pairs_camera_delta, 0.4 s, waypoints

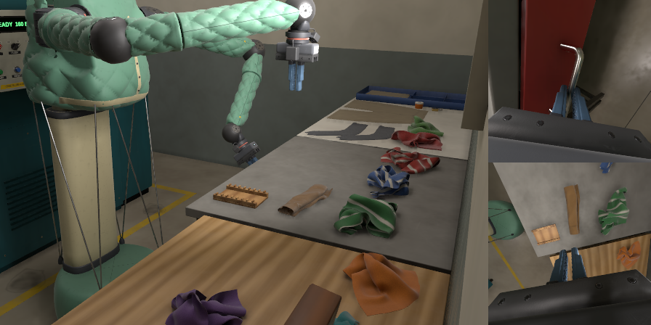R 148 -220 1339, -1 95 32, 88 16 -44, 9. L 68 38 2031, 58 81 -5, -68 52 52, 12. Base. Camera 1393, 2 -95 -32

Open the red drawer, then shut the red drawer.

R: position x=+0 y=+0 z=+0 rotation rx=+0.1 ry=+0.0 rz=+0.0 grip=+1 | L: position x=-11 y=-3 z=+5 rotation rx=+0.2 ry=+0.2 rz=-0.1 grip=-11 | base forward=+0 left=+0 turn_left=+0.0
